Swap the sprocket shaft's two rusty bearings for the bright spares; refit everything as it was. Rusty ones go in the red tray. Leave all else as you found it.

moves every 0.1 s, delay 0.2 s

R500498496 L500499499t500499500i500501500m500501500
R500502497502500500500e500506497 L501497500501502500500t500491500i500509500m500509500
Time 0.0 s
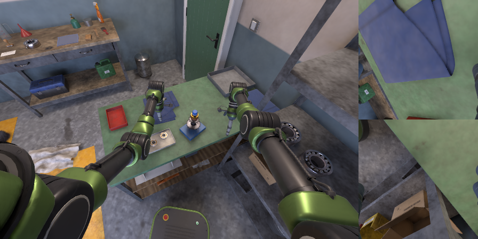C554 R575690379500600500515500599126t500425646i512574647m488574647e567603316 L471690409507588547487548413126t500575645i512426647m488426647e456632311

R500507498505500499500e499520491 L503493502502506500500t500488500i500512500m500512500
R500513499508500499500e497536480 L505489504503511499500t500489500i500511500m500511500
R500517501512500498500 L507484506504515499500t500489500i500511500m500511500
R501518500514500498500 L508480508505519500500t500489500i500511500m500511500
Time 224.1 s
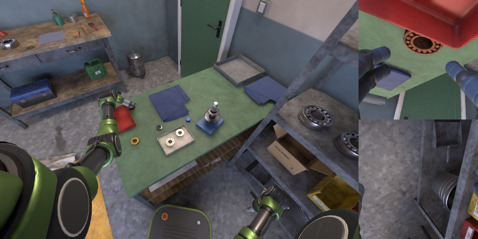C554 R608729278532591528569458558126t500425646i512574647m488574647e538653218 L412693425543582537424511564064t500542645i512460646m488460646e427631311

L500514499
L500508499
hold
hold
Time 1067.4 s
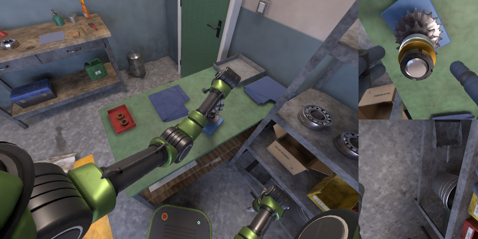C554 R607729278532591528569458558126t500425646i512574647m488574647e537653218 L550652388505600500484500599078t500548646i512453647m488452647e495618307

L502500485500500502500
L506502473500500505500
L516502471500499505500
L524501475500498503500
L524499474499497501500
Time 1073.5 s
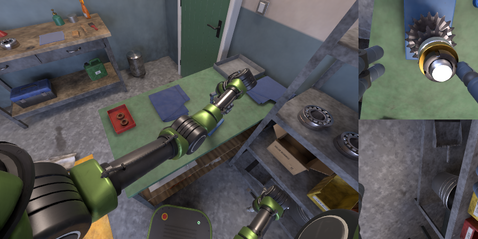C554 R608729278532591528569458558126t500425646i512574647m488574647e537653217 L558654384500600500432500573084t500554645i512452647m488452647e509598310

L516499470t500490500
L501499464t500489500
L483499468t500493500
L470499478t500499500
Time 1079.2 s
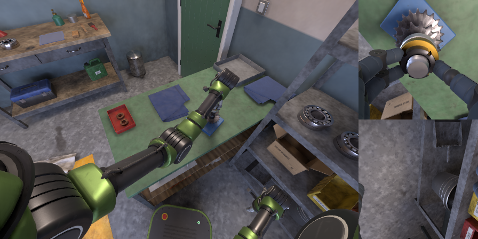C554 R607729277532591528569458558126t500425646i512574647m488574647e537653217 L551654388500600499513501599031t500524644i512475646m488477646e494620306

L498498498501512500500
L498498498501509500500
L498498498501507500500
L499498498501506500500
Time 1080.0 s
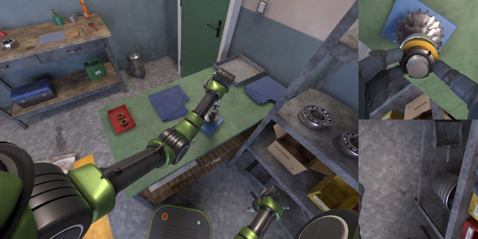C554 R607729278532591528569458558126t500425646i512574647m488574647e537653217 L551654388500600499533501594031t500525644i512475646m488477646e492621306

hold
hold
Lt500483495i500514496m500513496
Lt500497499i500502499m500502499
L499498498t500501500i500499500m500499500
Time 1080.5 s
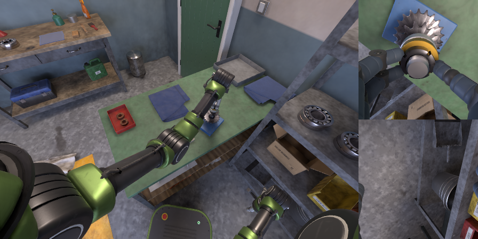C554 R607729278532591528569458558126t500425646i512574647m488574647e537653217 L551654388500600499535501594031t500525644i512475646m488477646e492621307

Lt500502500i500497500m500497500
Lt500503500i500496500m500496500
Lt500505500i500494500m500492500
Lt500506500
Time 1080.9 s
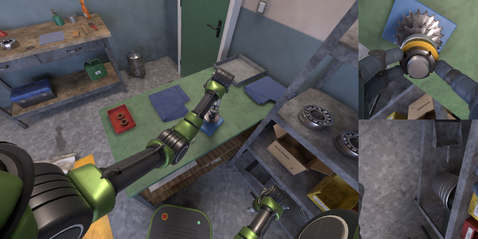C554 R607729278532591528569458558126t500425646i512574647m488574647e537653218 L551654388500600500536500593037t500528645i512473646m488474646e492621307

Lt500504500i500496500
hold
hold
L498499499500499500500
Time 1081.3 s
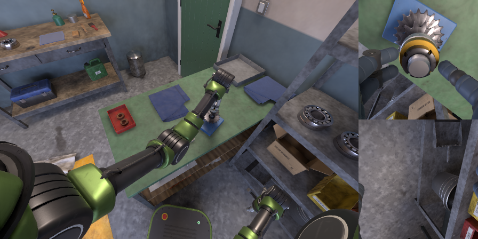C554 R607729278532591528569458558126t500425646i512574647m488574647e537653218 L551654388500600500536500593048t500533645i512468646m488468646e492621307

L498499499500496500500
L498499499500492500500
L499499499500487500500
L499499499500482500500
L498499499500479500500
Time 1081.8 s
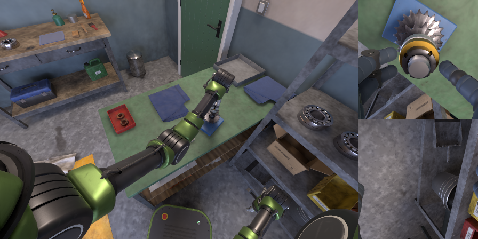C554 R607729278532591528569458558126t500425646i512574647m488574647e537653218 L551654388500600500531500595048t500533645i512468646m488468646e493621306

L498499500501478500500
L498498500501478500500
L498498499501477500500
L498499499500477500500
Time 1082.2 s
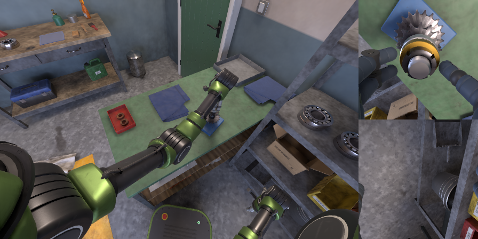C554 R607729278532591528569458558126t500425646i512574647m488574647e537653218 L551654388500600500505500600048t500533645i512468646m488468646e495619307

L498499499500477500500
L498499499500477500500
L498499499500478500500
L498499499500479500500
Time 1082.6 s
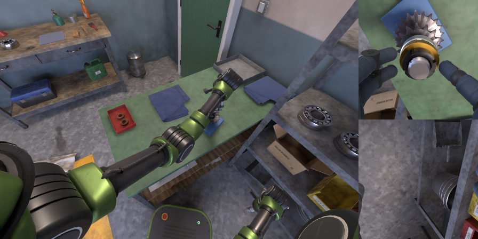C554 R607729278532591528569458558126t500425646i512574647m488574647e537653218 L550654388500600500479500598048t500533645i512468646m488468646e498616307

L498499499500481500500
L498499499500485500500
L498499499500489500500
hold
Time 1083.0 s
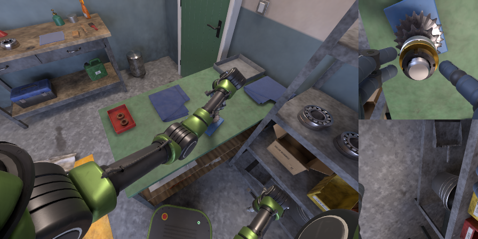C554 R607729278532591528569458558126t500425646i512574647m488574647e537653218 L550654388500600500458500591048t500533645i512468646m488468646e500612309

hold
hold
hold
hold
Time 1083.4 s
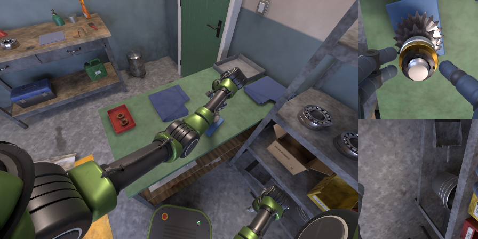C554 R607729278532591528569458558126t500425646i512574647m488574647e537653218 L550654388500600500453500588048t500533645i512468646m488468646e500611309

Lt500499500i500502500m500502500
Lt500490500i500510500m500510500
Lt500496500i500503500m500503500
Lt500500501
Lt500501500i500504500m500504500
Li500504500m500504500
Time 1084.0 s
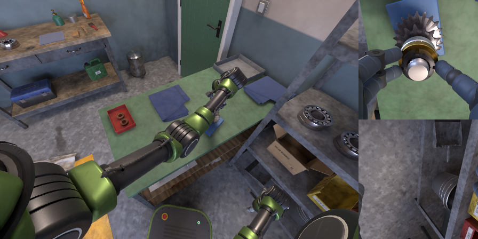C554 R607729278532591528569458558126t500425646i512574647m488574647e537653218 L550654388500600500453500588040t500529645i512472646m488472646e500611309

Li500504500m500504500
Lm500501500
Lt500488497i500508498m500509498
Lt500477493i500516495m500517495
Lt500472488i500521492m500523491
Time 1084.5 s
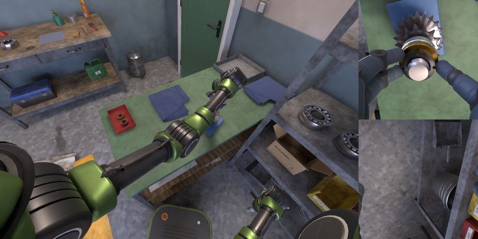C554 R607729278532591528569458558126t500425646i512574647m488574647e537653218 L550654388500600500453500588034t500528645i512477646m488476646e500611309

L499499499500503500500t500473489
L499499499500508500500t500473488i500521492m500524491
L500499499501511500500t500473489
L499499499501513500500
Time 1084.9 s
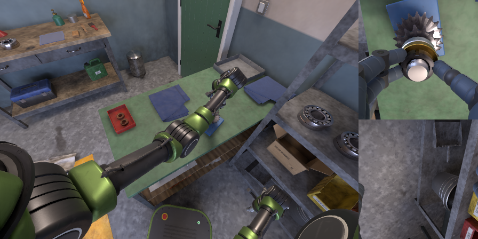C554 R607729278532591528569458558126t500425646i512574647m488574647e537653218 L550654388500600499456501590030t500525644i512479646m488477646e500612309

L499499499501514500500
L499499499500514500500
L499499498500512500500
L498499498500510500500
